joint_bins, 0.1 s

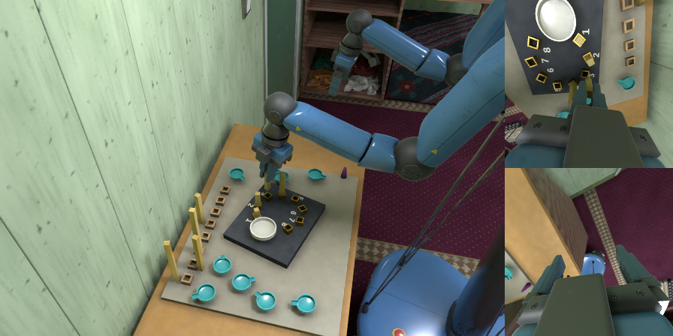R joints -2 10 103 0 -103 2, 523 -200 153, 17 0 -98, 0 -100 0, 94. L joints 6 15 93 -1 -100 70, 550 270 132, 13 2 -99, 96 -24 12, 12. Torso joints 830. Camera 175 1003 935, 36 -63 -69, -88 -47 -3

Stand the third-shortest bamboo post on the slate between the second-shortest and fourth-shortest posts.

128 128 128 128 128 128 255 129 127 126 128 131 127 1 128
